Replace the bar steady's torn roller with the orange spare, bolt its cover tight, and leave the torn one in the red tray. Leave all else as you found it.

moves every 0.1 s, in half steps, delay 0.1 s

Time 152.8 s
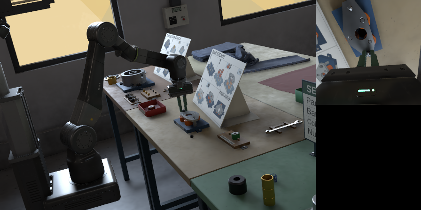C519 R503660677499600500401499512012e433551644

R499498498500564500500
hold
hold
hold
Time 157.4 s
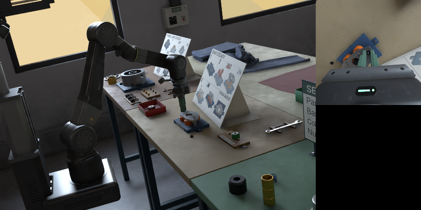C519 R503660677500600500546500589012e433550644

R497500499500606500500
R499498498500606500500
R499498498500606500500
R499498498500604500500
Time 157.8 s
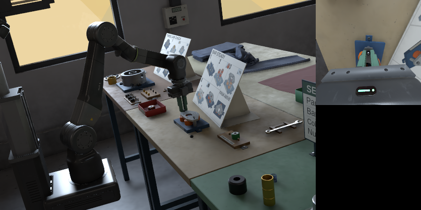C519 R503660677500600500592500538012e433550644

R499498498500604500500
R499498498500606500500
R499498498502606499500
R499498498502606499500
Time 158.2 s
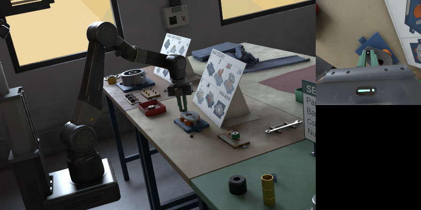C519 R503660677500600500593500462012e433551644

R499500498500606500500
R499500498500606500500
R499500498500606500500
R499498498500606500500
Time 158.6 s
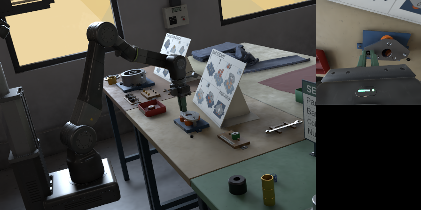C519 R503660677500600500538500408012e433551644

R499498498500606500500
R499498498500604500500
R499498498500604500500
R499498498499606498500
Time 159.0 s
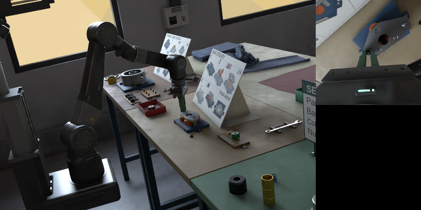C519 R503660677500600500453500412012e433551644

R499498498499606498500
R499500498500606500500
R499500498500606500500
R499500498500606500500
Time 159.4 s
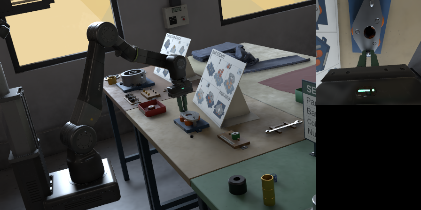C519 R503660677500600500408500462012e433551644

R499500498500598500500
R499500498500562500500
hold
hold
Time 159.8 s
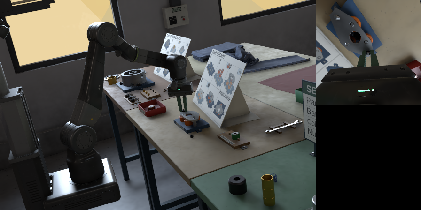C519 R503660677499600500404499527012e433551644

hold
R499498498500502500512
hold
hold
hold
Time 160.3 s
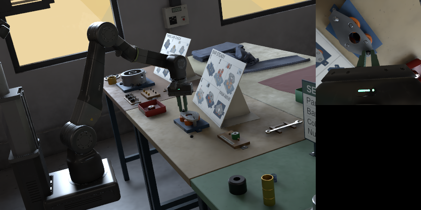C519 R503660677499600500404499528024e433551644

R497492499
R497480499
R499468489501482497500
R499462476500448500500
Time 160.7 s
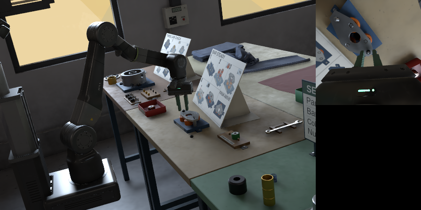C519 R503657677500600500404500526024e431549643

R500466466500422500500
R504478460500406500500
R502488456500400500500
R500492457500398500500
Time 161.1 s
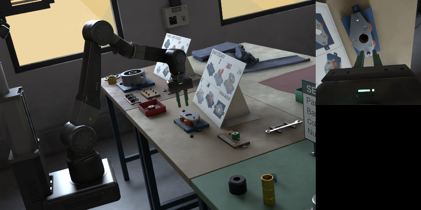C519 R504652671500600500403500477024e429548639

R500492457500398500500
R502494456500398500500
R502496456500398500500
R503498458500398500500
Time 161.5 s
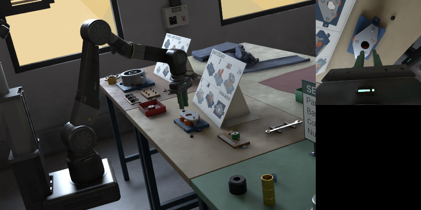C519 R504650662500600500445500416024e428546635

R501498459499398498500
R500498457497398499500
R500498457498398501500
R503500458500398500500
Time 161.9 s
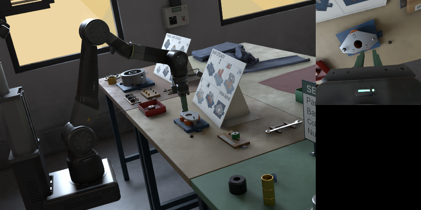C519 R505650652500600500527500404024e428545631

R503502458500398500500
R502504456500398500500
R501508459500398500500
R501510459499398498500
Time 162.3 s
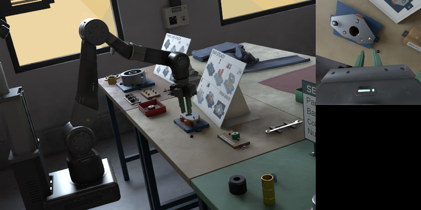C519 R506651644500600500581500441024e428545628

R501514459499398498500
R501520459500398500500
R501534459500404500500
R501548463500414500500
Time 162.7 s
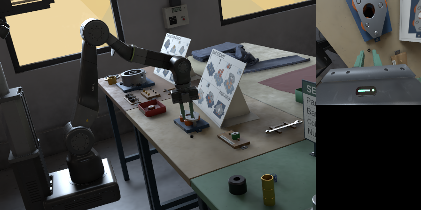C519 R506655634500600501598500522024e431545625

R500550475499438498500
R500542487499468498500
R497526495
R497510499500498500500
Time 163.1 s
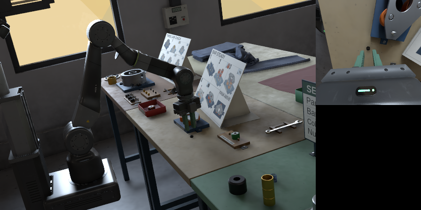C519 R507664630500600500583500556024e435547625

hold
hold
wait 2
R497506499
R497516499
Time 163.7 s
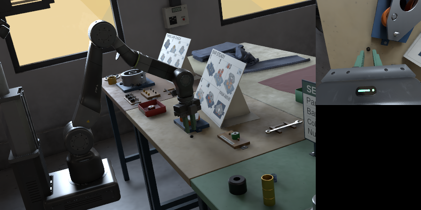C519 R507666629500600500582500557024e436548626

R498524501
R500526500
R497524499
R497516499
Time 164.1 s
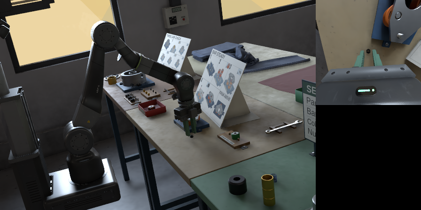C519 R507671630500600500582500557024e439549627

R497506499
hold
R498500501500500500476
hold
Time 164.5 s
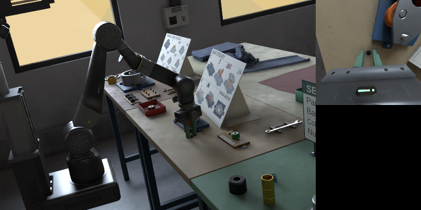C519 R507673629500600500583500557024e440550627

hold
R499498498
hold
hold
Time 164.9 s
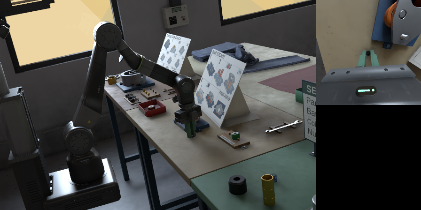C519 R507673630500600500582500557012e440550627

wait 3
R497490499
R497476499
R498454501
R500436504499496498500
